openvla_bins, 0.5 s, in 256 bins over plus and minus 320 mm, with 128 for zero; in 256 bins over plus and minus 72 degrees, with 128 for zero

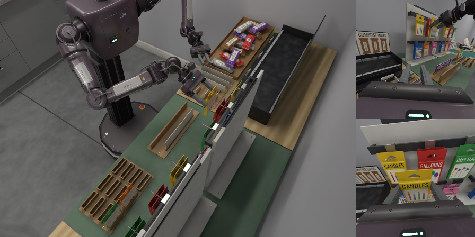R 136 -91 1094, 76 65 5, -55 68 -49, 76. L 156 -314 1431, 28 81 -52, -96 23 -16, 26. Base. Camera 1153, 0 -59 -81

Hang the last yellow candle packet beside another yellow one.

149 107 128 128 128 128 170 128 128 128 128 128 128 60 128 128 128
